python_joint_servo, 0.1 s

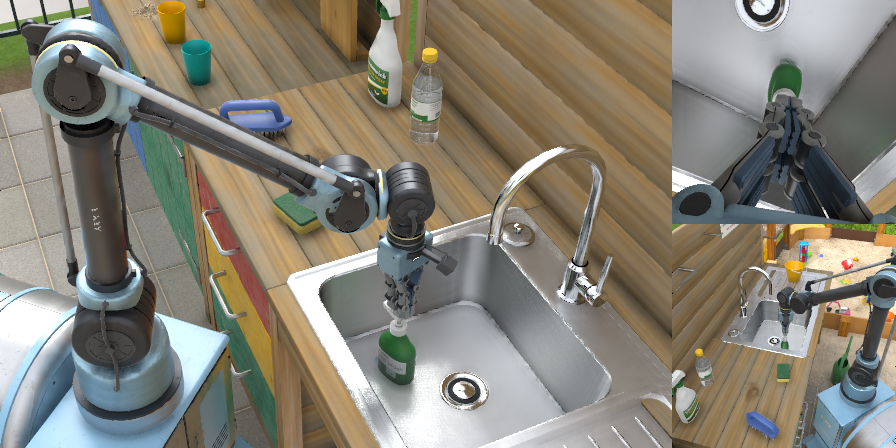R joints -25 3 122 0 89 53, 709 209 819, 0 0 -100, -47 -88 0, 0. Camera 1008 -881 2003, -27 70 -66, 93 36 0
arm.servo_j([-0.432, 0.047, 2.137, -0.001, 1.560, 0.920])
arm.gripper.move(0.000)

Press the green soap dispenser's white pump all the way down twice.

arm.servo_j([-0.433, 0.061, 2.164, -0.001, 1.559, 0.920])
